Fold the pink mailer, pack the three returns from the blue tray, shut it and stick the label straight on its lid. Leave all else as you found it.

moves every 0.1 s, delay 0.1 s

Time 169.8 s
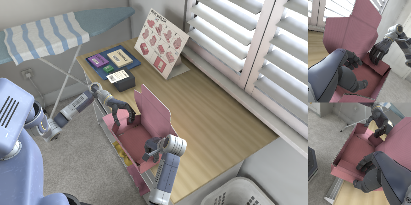C546 R494736395493600495450501586030t513526624i521570625m503573624r488571621l472571609e496719312 L461727439525541412404525485044t515482624i521423625m504423625r488423622l471418609e367739433

Rt500503499 L498499497499496502500t500508500i500493500m500493500r500493500l503496500
L498499498499496502500t500501500i500499500m500499500r500499500
Rr501499500 L499499497499496502500t500508500i500493500m500493500r500493500l501496500
L499499497500496502500t500501500i499500500m500499500r500499500l499498500
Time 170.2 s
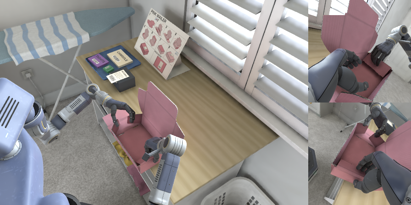C546 R494736395493600495450501586030t513526624i521570625m503573624r488571621l472571609e496719312 L460727438529541413405521478055t515488625i521418625m504418625r488418622l474412609e365740430

Rm501500501 L498499497500496502500t500508500i500493500m500493500r500493500
Rt500502499 L498499498499496502500t500502500i500499500m500499500r500499500l498498500
Rr499499500 L498499498499496502500t500507500i500493500m500493500r500493500l499495499
L498499497500496502500t501502500i500499500m500499500r500499500l500499500
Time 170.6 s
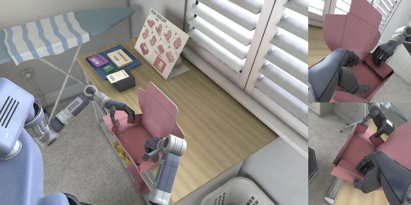C546 R494736395493600495450501587030t513526624i521570625m504573625r489571621l472571609e496720312 L460727438533541415406518472066t514494625i521413625m504413625r488412622l472409609e364741427

Rm500500499 L499500497500496501500t501507500i500493500m500493500r500493500l500496498
L499500497500497501500t500503500i500498500m500498500r500499500l500499499
L498500497500497501500t500507500i500493500m500493500r500493499l499493497
Rm499498500 L498499497500497500500t500503500i500497500m500498500r500498499l499496498
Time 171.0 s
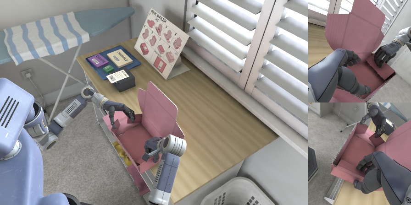C546 R494736395493600495450501586030t513526623i521570625m504573624r488571621l472571609e496720312 L460727437537542417407516467077t515500625i521408626m504407625r488407622l473409608e364743423

Rm499497500 L498500497500498500500t500506500i500493500m500493500r500493500l499493497
Rm500497500 L498500497500498500500t500503500i500497500m500497500r500497500l500496498
Rm500497500 L498500497500498500500t500505499i500495500m500493500r500493500l500493497
Rt501502500m500497500 L498500497500498500500t500502500m500497500r500497500
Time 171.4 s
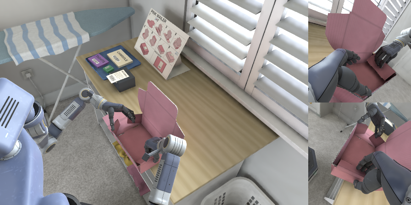C546 R494736396493600495450501586030t513526623i521570625m504572625r488570621l472571609e496720312 L459727436540542418408516463090t515506625i521401626m504401625r487401622l473404606e364744420

Rm500496499r500501500 L498500497500498500500t500505499i500495499m500494500r500494500l499493496
L498501497500497500500t500501500i499500500m500499500r500499500l499497499
Rm500496499 L498501498500497500500t500505498i500495498m500494499r500495499l500496498
Rm500496499 L498500498500498500500t500503499i500497499m500499500r500499500l500497498
